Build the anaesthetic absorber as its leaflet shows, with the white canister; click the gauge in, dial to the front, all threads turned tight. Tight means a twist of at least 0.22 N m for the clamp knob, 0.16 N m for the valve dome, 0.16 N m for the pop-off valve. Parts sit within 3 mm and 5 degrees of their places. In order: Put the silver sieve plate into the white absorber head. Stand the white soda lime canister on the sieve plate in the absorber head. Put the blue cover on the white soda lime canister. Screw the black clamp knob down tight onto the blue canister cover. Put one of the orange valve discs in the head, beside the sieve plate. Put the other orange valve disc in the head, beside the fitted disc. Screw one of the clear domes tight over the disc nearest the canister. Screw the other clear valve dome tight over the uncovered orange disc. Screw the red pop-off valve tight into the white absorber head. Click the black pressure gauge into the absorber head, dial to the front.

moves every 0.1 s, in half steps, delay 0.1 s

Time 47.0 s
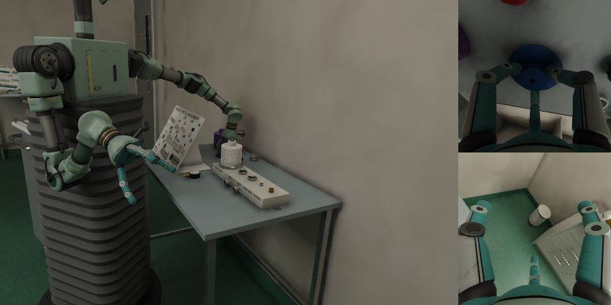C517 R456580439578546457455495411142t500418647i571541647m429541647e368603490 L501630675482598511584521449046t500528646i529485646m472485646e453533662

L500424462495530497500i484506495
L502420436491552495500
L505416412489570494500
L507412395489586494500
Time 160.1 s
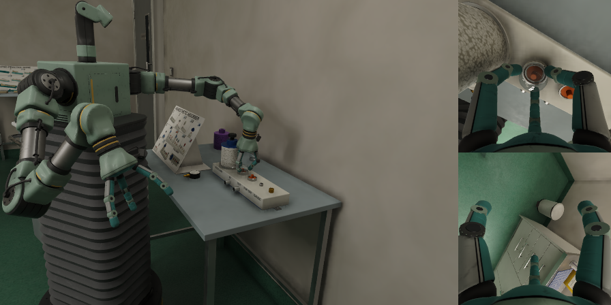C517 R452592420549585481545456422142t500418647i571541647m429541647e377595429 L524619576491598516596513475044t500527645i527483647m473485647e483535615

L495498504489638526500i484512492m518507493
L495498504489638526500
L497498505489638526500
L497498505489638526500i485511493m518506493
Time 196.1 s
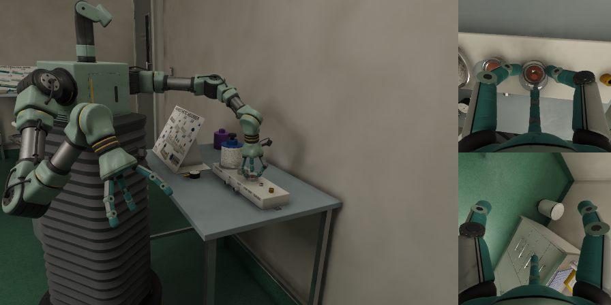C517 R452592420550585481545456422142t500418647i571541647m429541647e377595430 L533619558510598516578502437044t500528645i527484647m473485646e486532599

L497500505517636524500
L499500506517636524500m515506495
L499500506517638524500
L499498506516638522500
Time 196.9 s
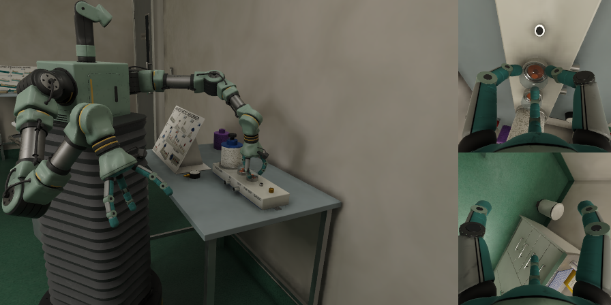C517 R452592420550585481545456422142t500418647i571541647m429541647e377595430 L532619558510598516440518422044t500528645i526483646m473485648e486529598

L502500505518638523500
L502500505517632520500t500492498i490511495m518501493
L500500504512596515500
L501498503507558508500t500490497i494515497m521497494
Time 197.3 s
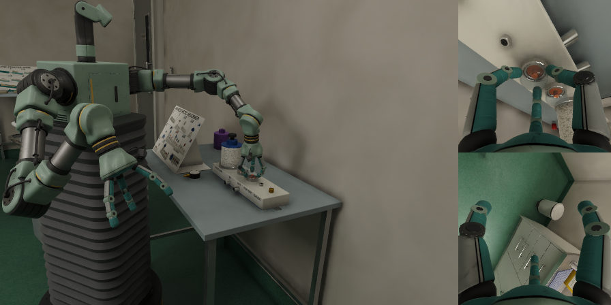C517 R452592420550585481545456422142t500418647i571541647m429541647e377595430 L533619559510598516402513483044t500531647i522480645m472489647e486528597

Li497518497m518497495
Li499521497m519495495
hold
Lt499488496i498521496m517495495
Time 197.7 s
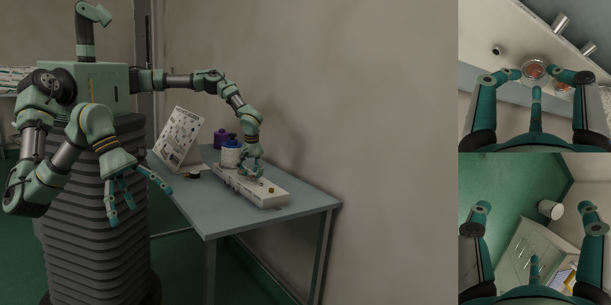C517 R452592420550585481545456422142t500418647i571541647m429541647e377595430 L533619559510598516401510499044t500531647i521478645m474489646e486528597

L496500498502502501500t500494498i497509499m507500498
L496500498500498500500t500499500i499499500m496505500
Lt500500499i501498500m495505500
Lt500501500i503498500m496502500
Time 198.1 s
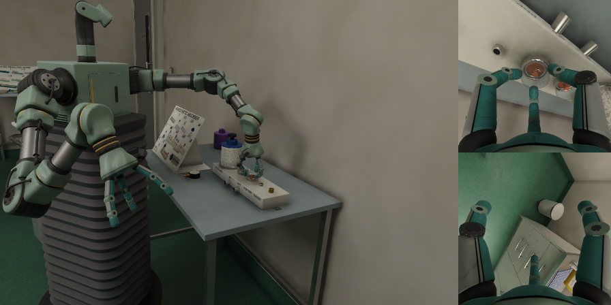C517 R452592420550585481545456422142t500418647i571541647m429541647e377595430 L533619559510598517401510499046t500534647i521478645m474485646e486528596

Lt500502500i504498500m496501500
Lt500503500i504498500m497501500
Li502499500m497501500
Lt500501500i502500501m497499500
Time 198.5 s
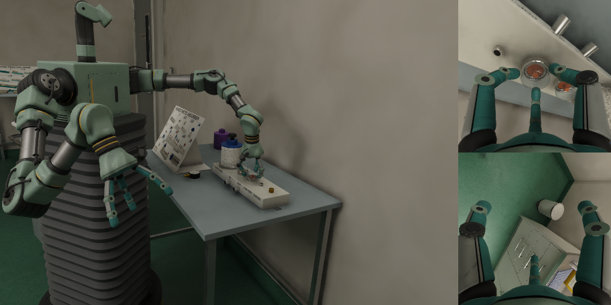C517 R452592420550585481545456422142t500418647i571541647m429541647e377595430 L533619559510598517401510499052t500536647i524476645m470486646e486528596

L496492503i504503501m498497500
L496472503i505504501m499496500
L498450504501496498500t500496500i502507501m504498500
L500438513499488497500t500496499i499506500m507501499
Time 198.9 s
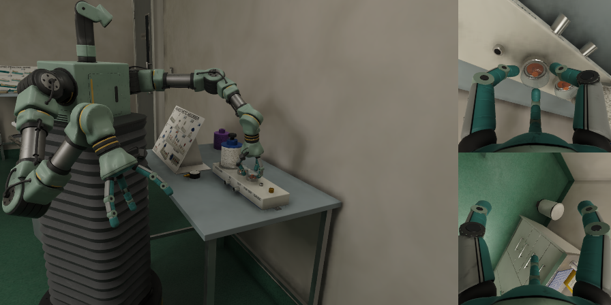C517 R452592420549585481545456422142t500418647i571541647m429541647e377595430 L533616559510598517401511498055t500536647i529480646m468484647e485526597

L501440528498474495500t500497500i499503501m503500500
L506456553494450490500t500496499i496503499m505502499e495488549
L510476575491428486500t500500501i501500500m499499500e493504566
L515488596489410483500t500501500i501500500e490514580
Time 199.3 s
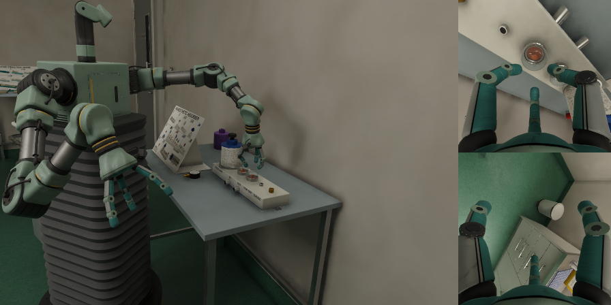C517 R452592420550585481545456422142t500418647i571541647m429541647e377595429 L534609565511598517404515476046t500531646i527484646m473485646e484522604

L516494608487400482500
L518496613486394479500
L517498615486392479500
L517498615486390479500
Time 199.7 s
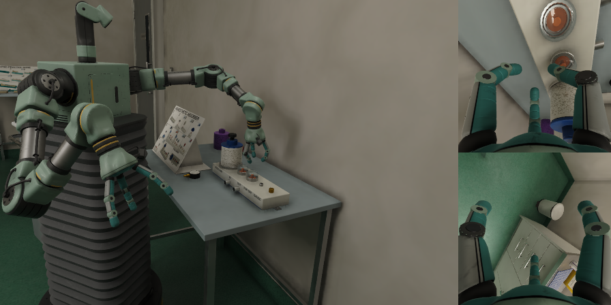C517 R452592420550585481545456422142t500418647i571541647m429541647e377595429 L537608582512598516434520427050t500533646i528484646m472484646e482523618

L517498615485390481500
L517496615483390480500
L517496615483390480500
L513498613483390480500
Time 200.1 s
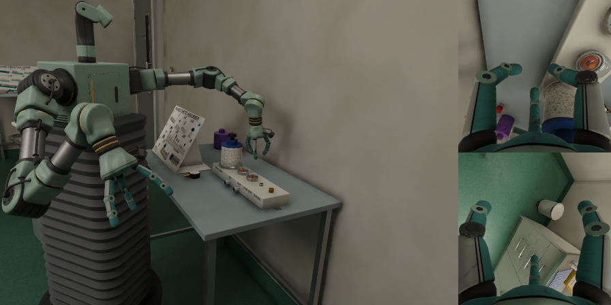C517 R452592420550585481545456422142t500418647i571541647m429541647e377595429 L540608601513598515490516402050t500533646i528484646m472484646e478526630

L511498614483390480500
L506498614483390480500
L502500614482390482500
L495500613482390482500
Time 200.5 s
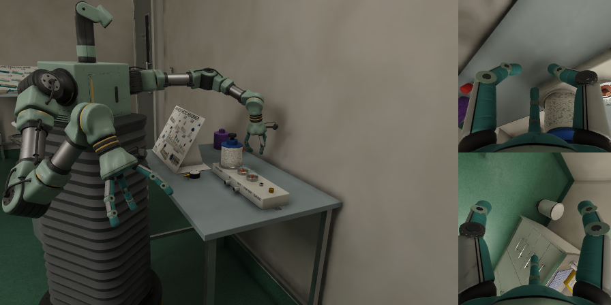C517 R452592421550585481545456422142t500418647i571541647m429541647e377595429 L542608617515598514543507410050t500533646i528484646m472484646e474528638

L489502612482390482500
L484502609482390482500
L478504608482390482500
L470504609482390482500
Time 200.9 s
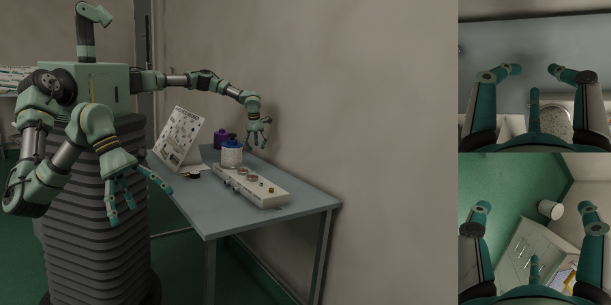C517 R452592421550585481545456422142t500418647i571541647m429541647e377595429 L541609637516598513590491458050t500533646i528484646m472484646e467531650

L466506609480390483500
L462506609480390483500
L460506608480390483500
L460506608480390483500
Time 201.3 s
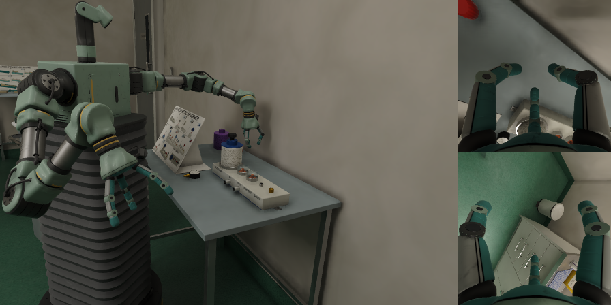C517 R452592421550585481545456422142t500418647i571541647m429541647e377595429 L535611654517598512596481518050t500533646i528484646m472484646e458534660

L460506608480390483500
L460506608479390484500
L458506607479390484500
L461506606479390484500
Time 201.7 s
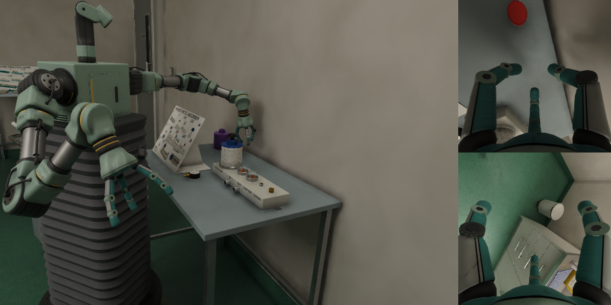C517 R452592421550585481545456422142t500418647i571541647m429541647e377595429 L529612671518598512566479572050t500533646i528484646m472484646e450535666

L459508605479392484500
L464508596481402485500
L469512581481418488500
L478522556487442491500e499504502
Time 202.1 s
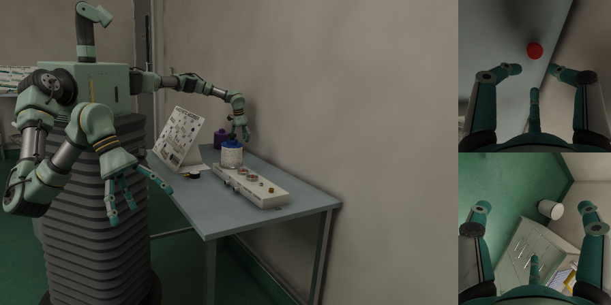C517 R452592421550585481545456422142t500418647i571541647m429541647e377595429 L524614686519597511522484596050t500533646i528484646m472484646e446536669

L485532533494464495500
L492526516497482496500
hold
hold
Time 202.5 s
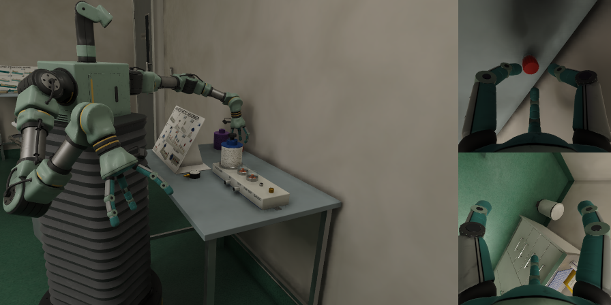C517 R452592421549585481545456422142t500418647i571541647m429541647e377595430 L522619692520597511500489599050t500533646i528484646m472484646e446537670

hold
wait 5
L497496494
hold
hold
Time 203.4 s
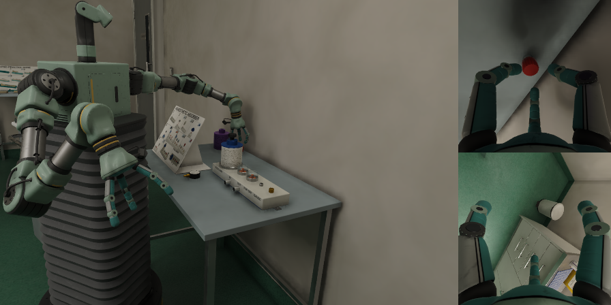C517 R452592421549585481545456422142t500418647i571541647m429541647e377595430 L522619692520597511500489599050t500533646i528484646m472484646e445537670

hold
L500516496
L502536492499500502500
L502550492
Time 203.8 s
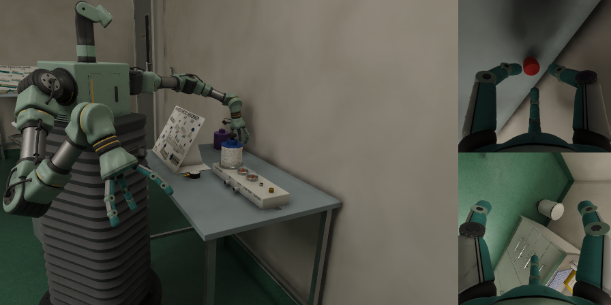C517 R452592421550585481545456422142t500418647i571541647m429541647e377595430 L522621691520597511500489599050t500533646i528484646m472484646e446538669

L500550496
L499536497
hold
hold
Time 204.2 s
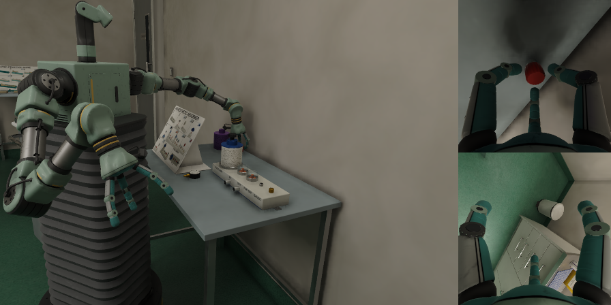C517 R452592421549585481545456422142t500418647i571541647m429541647e377595430 L523628691519598511500489599050t500533646i528484646m472484646e449541667

Lt500496500i497502500m503502500
Lt500495500i496502500
Li496502500m503502500
Lt500495500i496502500m503502500
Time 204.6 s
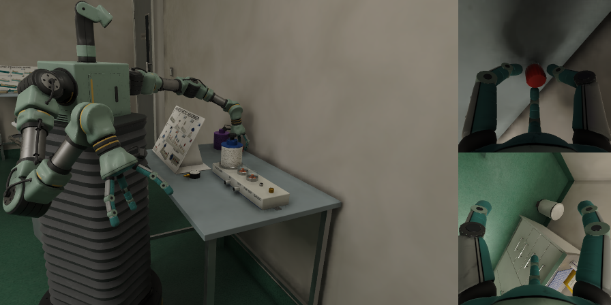C517 R452592421550585481545456422142t500418647i571541647m429541647e377595430 L523629691519598511500489599044t500530646i526485646m474485646e450542666

Lt500495500i496502500m503502500
Li496502500m503502500
Lt500495500i496502500m503502500
Lt500495500i496502500m503502500
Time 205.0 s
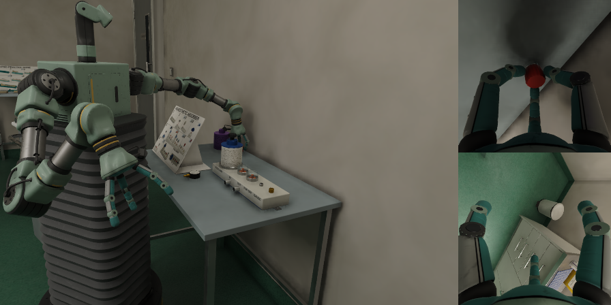C517 R452592421549585481545456422142t500418647i571541647m429541647e377595430 L523629691519598511500489599035t500525646i522487647m477487646e450542666

Lt500500501i496503500m503502501
Lt500499499i499501499m501500500
Lt500492496i491506495m509505496
Lt500484493i483510491m517509491
Lt500481491i477513487m522513487
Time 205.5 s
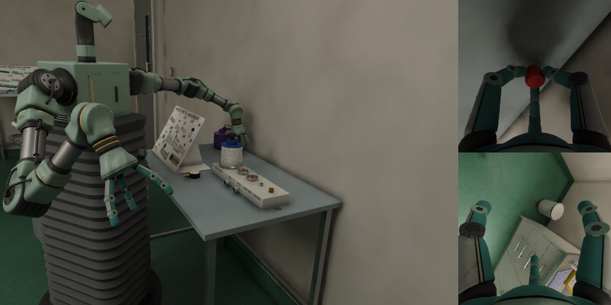C517 R452592421549585481545456422142t500418647i571541647m429541647e377595430 L523629691519598511500489599030t500522646i520488646m479488646e450542666

Lt500484493i481511489m518511490
Lt500488495i484510492m514509493
hold
hold
L497474496
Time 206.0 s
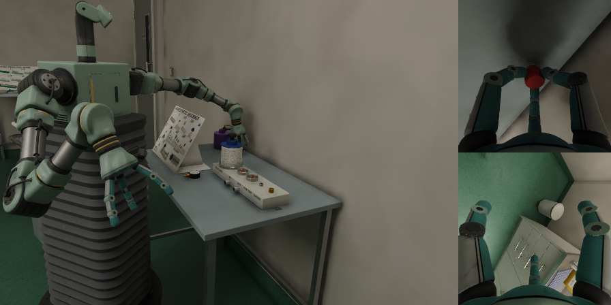C517 R452592421549585481545456422142t500418647i571541647m429541647e377595430 L523629690519598511500489599029t500522646i519489646m480488645e450542666

L499454493
L503442477
L507446456
L516458425
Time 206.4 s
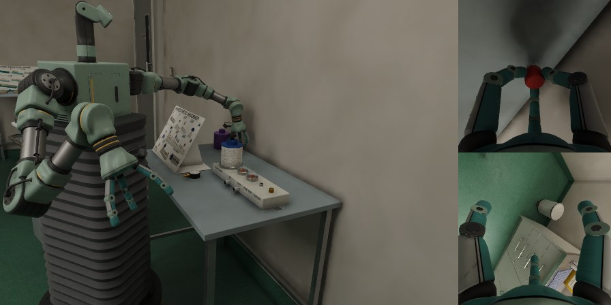C517 R452592421549585481545456422142t500418647i571541647m429541647e377595430 L523623689519598511500489599029t500522646i519489646m480488645e448539668

L525468396t500486494i482511491m516510492
L532474374t500484493i480512489m518511490
L534476362t500482492i478513488m520513489
L534476357i478513487
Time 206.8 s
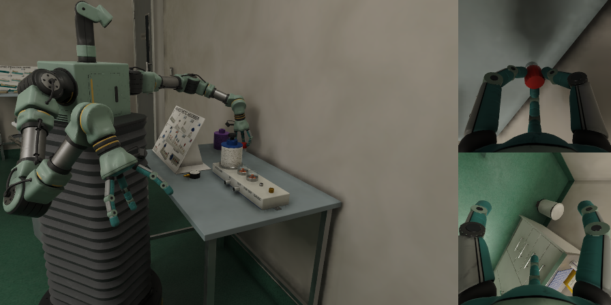C517 R452592421549585481545456422142t500418647i571541647m429541647e377595430 L528619673519598511500489599028t500521646i519489646m480488645e449537667

L535476356
L535476356t500483492e558490449
L535476356500502500500e563490440
L535478356e567488431
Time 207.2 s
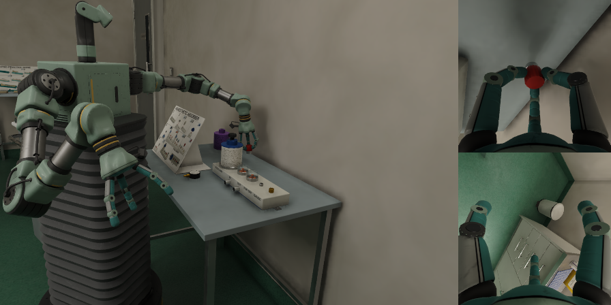C517 R452592421549585481545456422142t500418647i571541647m429541647e377595430 L534616650519598511500489599028t500521646i519488646m480489645e456536662

L535476356
L535476356
L535476356t500488495i485510492m514509493
L535476356t500487495i484510492m515509493
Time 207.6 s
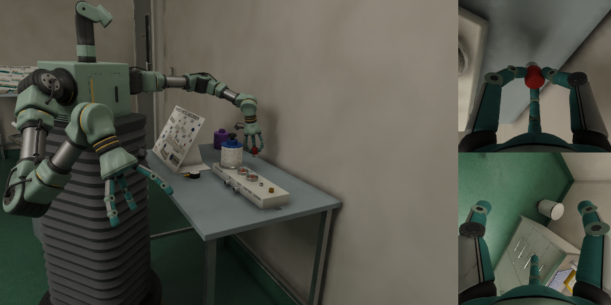C517 R452592421549585481545456422142t500418647i571541647m429541647e377595430 L541612624519598511501489599028t500521646i519488646m480489645e468534648

L535476356t500485493i482512490m517511491
L535478356t500483492i479513488m519512489
L534478357t500482492m520513489
L534478357
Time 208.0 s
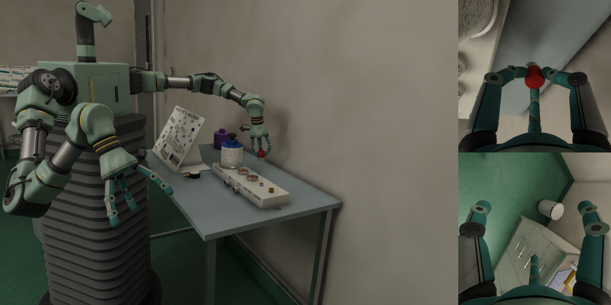C517 R452592421549585481545456422142t500418647i571541647m429541647e377595430 L547609601519598511501489599028t500521646i519489646m480489645e477533632

L534476357
L530476356
L522478354
L503482355
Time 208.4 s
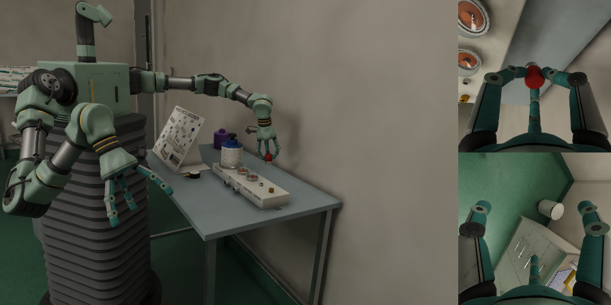C517 R452592420549585481545456422142t500418647i571541647m429541647e377595430 L552606578519598511501489599028t500521646i519489646m480489645e484533612

L483486356
L459490362
L443492371
L439498392
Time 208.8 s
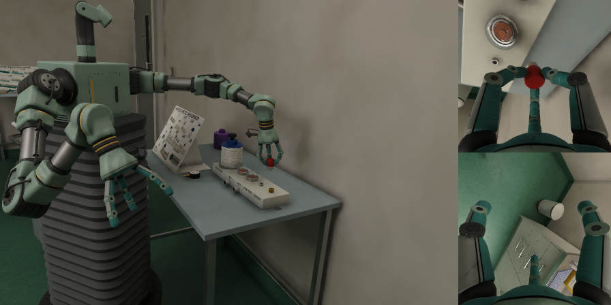C517 R452592420549585481545456422142t500418647i571541647m429541647e377595429 L549605558519598511501489599028t500521646i519489646m480489645e486533599

L446506413
L462520442t500485493i481512490m517511491
L477530466t500488495i485510493m513509494
L488526485
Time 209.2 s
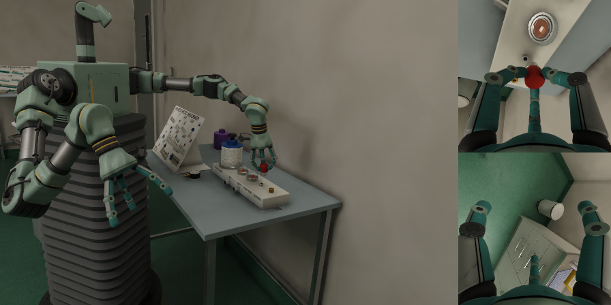C517 R452592420550585481545456422142t500418647i571541647m429541647e377595429 L542607544519597511501489599028t500521646i519488646m480489645e486534591

Li485510492
Lm514509493
hold
hold
hold
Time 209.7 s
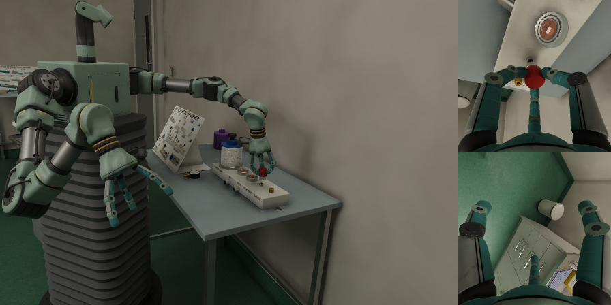C517 R452592420550585481545456422142t500418647i571541647m429541647e377595429 L541609543519598511501489599029t500521646i519488646m480489646e486535590

hold
hold
hold
L496498507
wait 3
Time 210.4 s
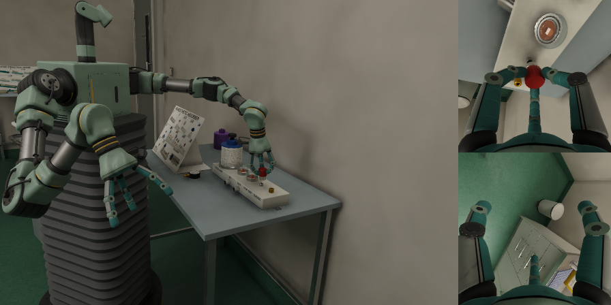C517 R452592420550585481545456422142t500418647i571541647m429541647e377595429 L541610543519598511501489599029t500521646i519488646m480489646e486535590

hold
L498506504498500504500
L498516504498500508500
L498524504498500508500
L498526504497500505500
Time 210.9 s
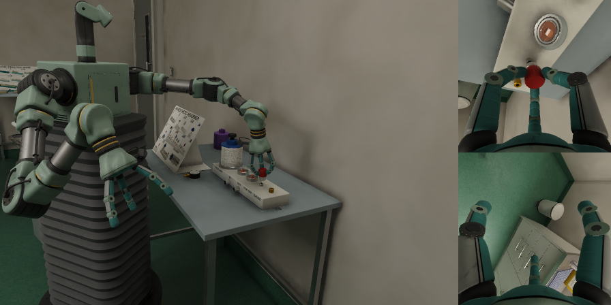C517 R452592420550585481545456422142t500418647i571541647m429541647e377595429 L541611544517598510501490599029t500521646i519488646m480489646e485537590

L496522503
L496518503
hold
hold
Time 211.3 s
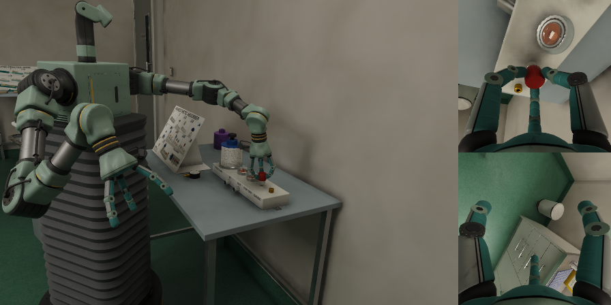C517 R452592420550585481545456422142t500418647i571541647m429541647e377595429 L541615544515598509502491600029t500521646i519488646m480489646e485539589

L498500504
hold
hold
L498500504506542505500t500485493i481512489m517511491
L498500504513584509500t500483492i479513487m519513489
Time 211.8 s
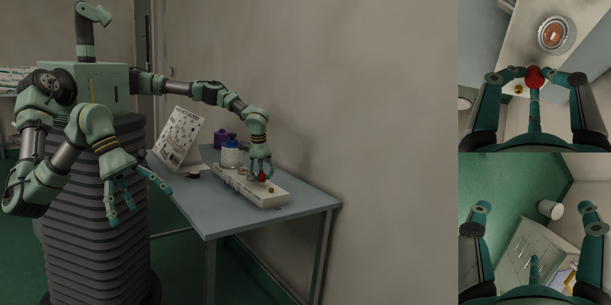C517 R452592420550585481545456422142t500418647i571541647m429541647e377595430 L541616544515598509502491600029t500521646i519488646m480488646e485539589

L498500504519618512500i479514487m520513489
L498498504520630513500
L498498504520636513500m520511490
L498498504520638513500
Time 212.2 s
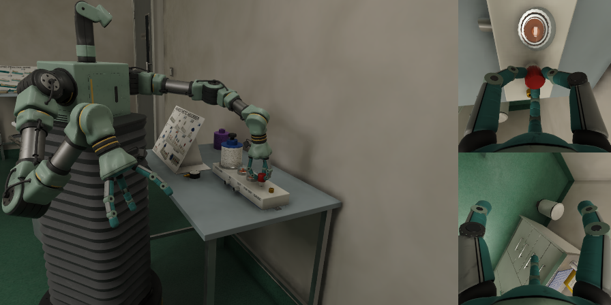C517 R452592420550585481545456422142t500418647i571541647m429541647e377595430 L541616544515599509559484579028t500522646i518488646m480490645e485538588

L498498504521638511500
L498498504523638512500
L498498504523638512500t500487494i486511492m513506496
L498500504523638512500t500485493i484512491m515507495
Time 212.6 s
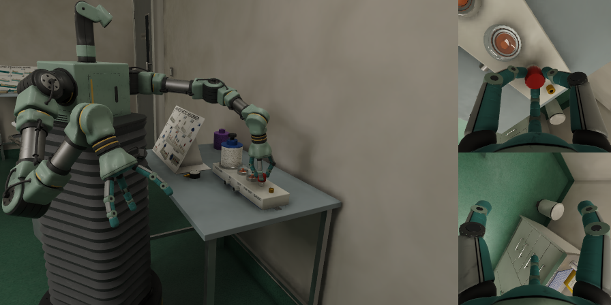C517 R452592420550585481545456422142t500418647i571541647m429541647e377595430 L541616544515599508598484514028t500522647i518489646m480490644e485536588

L498500504523638512500t500483492i481513489m516508494
L497500505523638512500t500481491i479514487m518510492
L497500505523638512500
L497500505523638512500
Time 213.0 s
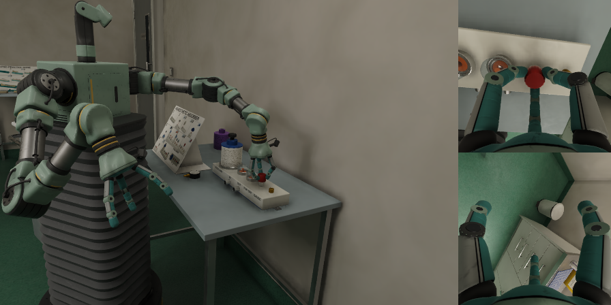C517 R452592420550585481545456422142t500418647i571541647m429541647e377595430 L541616543515599508581493442028t500522646i519489647m481490644e485535587

L497500505523638512500m517510493
L497502505523638512500
L497502505523638512500
L497502505523638512500i478515486
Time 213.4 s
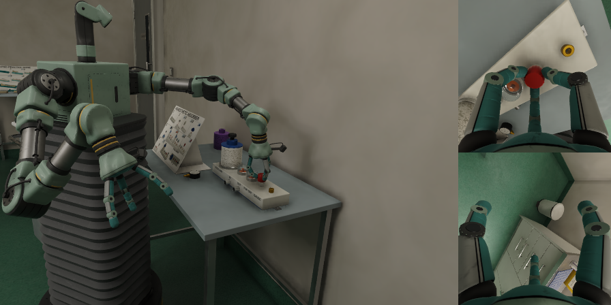C517 R452592420550585481545456422142t500418647i571541647m429541647e377595430 L541616543514599508519505402028t500521646i519489647m481489645e485533586

L497502505524638510500
L496502507524638510500t500483492i477515485m518512491
L498502508522638509500
L498502508523638512500
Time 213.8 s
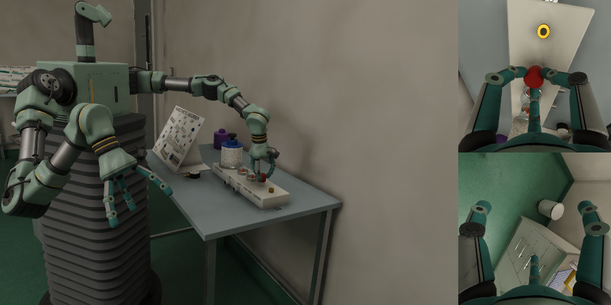C517 R452592420550585481545456422142t500418647i571541647m429541647e377595430 L541616543514599508446515417028t500520645i519488647m480488646e485532586

L498502508523638512500t500485493i478517485m519513489
L500502509523638512500
L501502507521638511500
L501502507521632511500
